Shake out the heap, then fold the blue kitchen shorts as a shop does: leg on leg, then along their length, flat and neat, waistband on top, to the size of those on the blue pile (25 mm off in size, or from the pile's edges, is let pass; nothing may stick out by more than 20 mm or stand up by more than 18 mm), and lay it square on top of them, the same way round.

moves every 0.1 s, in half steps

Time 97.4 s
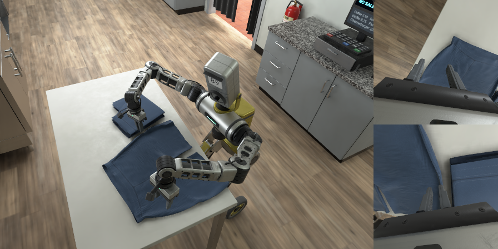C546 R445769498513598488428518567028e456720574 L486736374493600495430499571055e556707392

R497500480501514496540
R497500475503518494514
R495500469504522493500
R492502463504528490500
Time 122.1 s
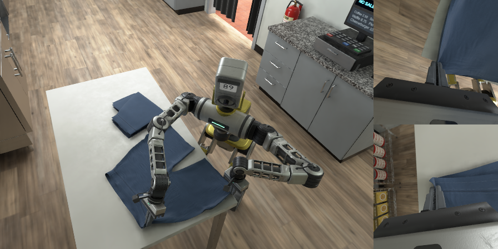C546 R469776367475588459442520579003e475722461 L566775408502600502440500580002e636724400

R514490480487500501500 L514490480
R513490485486500500500 L512488483501500496500
R507490490487502498500 L509484492e501488504
R503488494490502498500e496486504 L503482497503502497500
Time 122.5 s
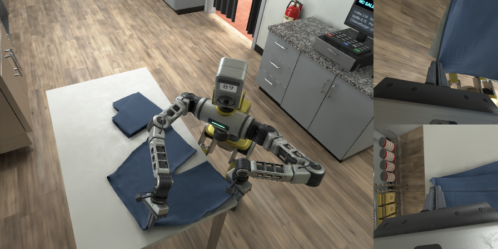C546 R472774364475584451442527577003e475721462 L568772405504600503440500580002e638723401

R497486500 L499478504503500497500
R496484504496500499500 L494474508501500496500
R493482510496500499500 L490470513
R490480513496500499500 L487466518503500497500
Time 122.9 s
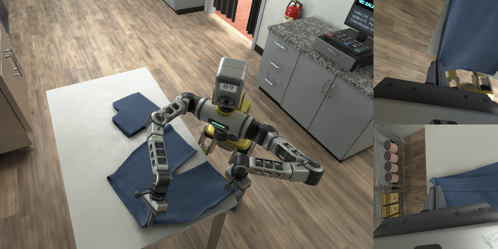C546 R470770366475582449443530576003e473718464 L566766407506600504440500580002e635720401

R490480513 L484462521503500497500
R489478514497500497500 L481460524
R486478517497500497500 L480462525503500497500
R484480518496500499500 L481464527
